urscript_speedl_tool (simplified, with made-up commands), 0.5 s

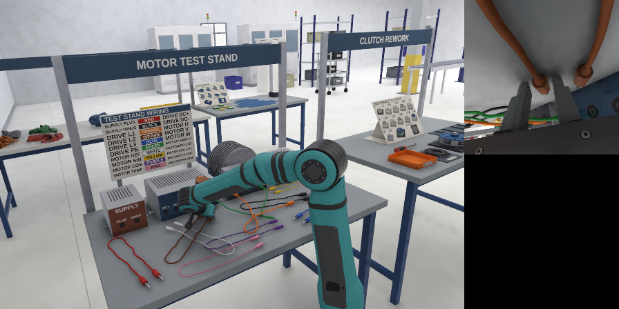R -135 717 1223, 26 72 65, -93 0 36, 27. Base. Camera 735, -2 33 94, 100 5 0

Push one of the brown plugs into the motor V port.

speedl(in_tool([-0.005, 0.000, -0.003, 0.00, 0.00, 0.00]), a=5)
rq_move(254)
set_base([0.000, 0.000, 0.000])
